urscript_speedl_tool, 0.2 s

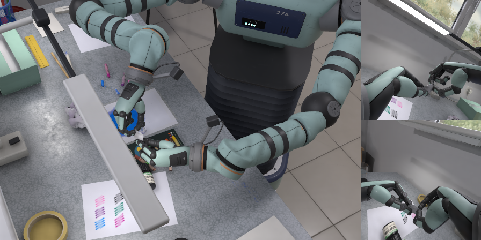R -70 800 621, 16 92 -37, -70 -16 -70, 0, tips 14 32 91, 16 43 92, 6 38 52. L -51 807 608, -71 24 66, 70 16 70, 0, tips 13 -37 105, 13 -46 106, 5 -38 53. Camera 963, 3 77 64, 100 -4 0

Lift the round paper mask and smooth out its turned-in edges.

speedl(in_tool([-0.004, -0.001, -0.003, 0.00, 0.00, 0.00]), a=5) # right
rq_move(255) # right
set_thumb([0.000, 0.000, 0.000]) # right
set_index([0.000, 0.000, 0.000]) # right
set_middle([0.000, 0.000, 0.000]) # right
speedl(in_tool([0.000, 0.000, 0.000, 0.00, 0.00, 0.00]), a=5) # left
rq_move(255) # left
set_thumb([0.000, 0.000, 0.000]) # left
set_index([0.000, 0.000, 0.000]) # left
set_middle([0.000, 0.000, 0.000]) # left
